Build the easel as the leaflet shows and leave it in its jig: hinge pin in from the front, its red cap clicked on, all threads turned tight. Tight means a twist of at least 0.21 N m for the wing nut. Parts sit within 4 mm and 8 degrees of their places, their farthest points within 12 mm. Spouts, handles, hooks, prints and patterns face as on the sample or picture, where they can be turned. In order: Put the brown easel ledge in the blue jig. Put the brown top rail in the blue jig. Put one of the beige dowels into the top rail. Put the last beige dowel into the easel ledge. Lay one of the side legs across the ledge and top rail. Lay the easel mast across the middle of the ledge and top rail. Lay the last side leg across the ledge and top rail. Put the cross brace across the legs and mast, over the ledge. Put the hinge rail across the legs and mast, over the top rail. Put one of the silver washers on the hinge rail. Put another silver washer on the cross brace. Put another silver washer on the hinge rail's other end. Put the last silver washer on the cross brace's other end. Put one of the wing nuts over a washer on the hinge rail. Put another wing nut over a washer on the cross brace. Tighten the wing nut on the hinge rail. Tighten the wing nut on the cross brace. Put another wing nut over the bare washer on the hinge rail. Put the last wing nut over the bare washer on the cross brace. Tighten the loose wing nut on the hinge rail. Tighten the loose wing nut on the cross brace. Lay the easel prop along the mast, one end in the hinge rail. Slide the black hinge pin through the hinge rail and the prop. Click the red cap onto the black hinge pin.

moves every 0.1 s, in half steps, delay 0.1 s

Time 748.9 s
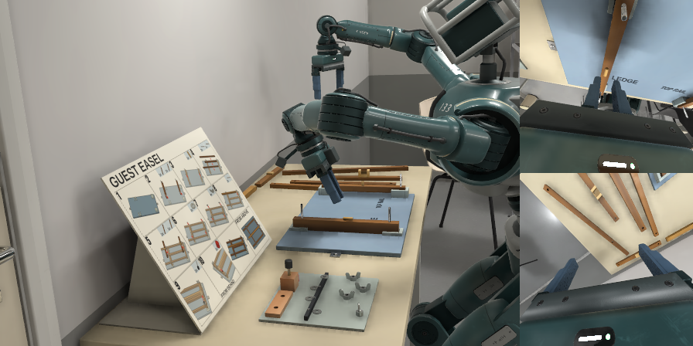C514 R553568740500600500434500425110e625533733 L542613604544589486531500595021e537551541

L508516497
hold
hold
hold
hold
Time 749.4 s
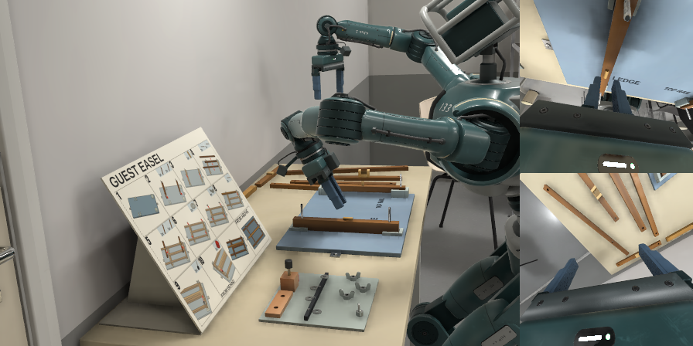C514 R553568740500600500434500425110e625533733 L543615604545588485532500595021e536552541

L503508497
L508518497
L510526496501500503500
L513530495
L513526495500500500500
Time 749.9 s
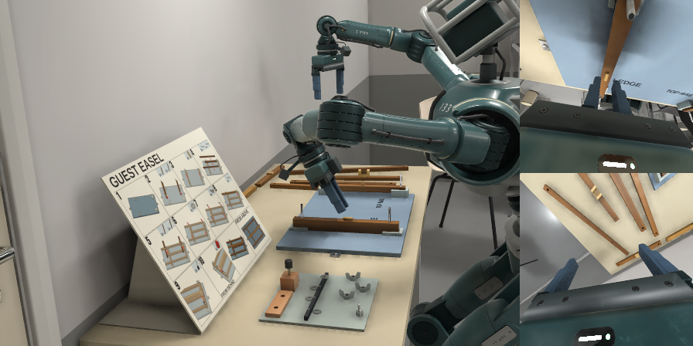C514 R553568740500600500434500425110e625533733 L545620603543589486532500595021e536554540

L510520496
L505512498
hold
hold
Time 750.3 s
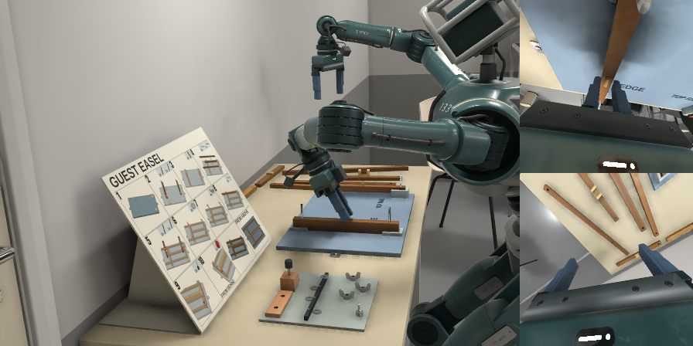C514 R553568740500600500434500425110e625533733 L547623602544589486532500595021e536555540

L500500500500500500479
hold
hold
hold
hold
